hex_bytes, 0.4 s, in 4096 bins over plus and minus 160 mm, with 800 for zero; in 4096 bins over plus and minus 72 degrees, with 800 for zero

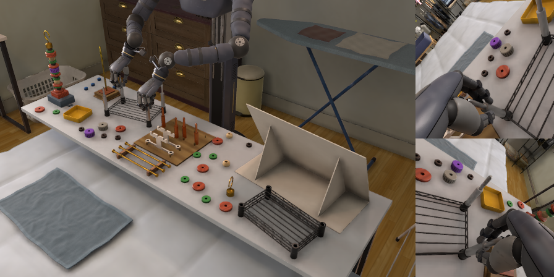R -410 885 1740, 1 100 0, -79 0 -62, 8, tips 14 36 123, 23 59 125, 5 60 124, -10 40 62, -21 40 56. L -257 883 1527, 1 100 -1, 81 0 59, 9, tips 16 -36 123, 24 -59 124, 6 -59 125, -10 -40 61, -21 -40 56. Base. Camera 982, 0 57 82, 100 0 0

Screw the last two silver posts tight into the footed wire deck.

8088007FD8027FAB66FFF7F17B28288128288138048268158008007EC7F97FD7E97F48028017FF802BA9FFF7F581980B8007F18008047F28008027F47CF7FA8037E0800800800
